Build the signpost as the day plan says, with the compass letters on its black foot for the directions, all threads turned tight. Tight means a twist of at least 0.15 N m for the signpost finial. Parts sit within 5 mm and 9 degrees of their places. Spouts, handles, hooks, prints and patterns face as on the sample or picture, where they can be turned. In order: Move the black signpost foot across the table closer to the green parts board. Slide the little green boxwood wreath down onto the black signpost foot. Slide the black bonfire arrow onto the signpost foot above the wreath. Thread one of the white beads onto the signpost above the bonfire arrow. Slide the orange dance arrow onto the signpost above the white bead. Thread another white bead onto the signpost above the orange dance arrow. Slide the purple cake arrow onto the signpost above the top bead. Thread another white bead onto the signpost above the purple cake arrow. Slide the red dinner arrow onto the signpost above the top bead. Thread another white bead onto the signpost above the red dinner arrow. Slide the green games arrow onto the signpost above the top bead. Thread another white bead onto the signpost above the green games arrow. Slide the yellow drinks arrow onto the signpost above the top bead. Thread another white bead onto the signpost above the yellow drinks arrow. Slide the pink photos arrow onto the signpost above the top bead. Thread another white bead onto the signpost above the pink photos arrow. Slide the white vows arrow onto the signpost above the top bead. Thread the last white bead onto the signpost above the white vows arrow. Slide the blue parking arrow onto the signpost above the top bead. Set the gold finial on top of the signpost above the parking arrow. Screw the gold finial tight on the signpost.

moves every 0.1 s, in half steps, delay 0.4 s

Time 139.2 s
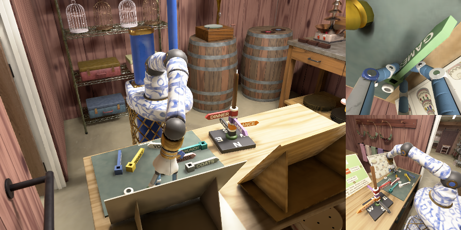C529 R483675431476597492536501407028t500484649i516510648m474516647e500580509

Rt500515492m504492497
hold
R500496500
R500474500
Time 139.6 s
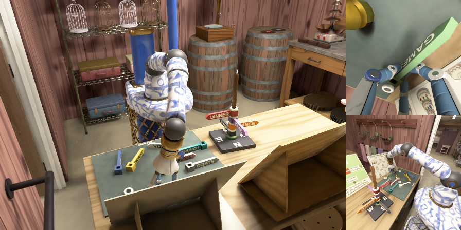C529 R483675431476597492536501407025t500486649i514510647m475516647e500580509

R501446502
R505416506
R510396512
R519388520
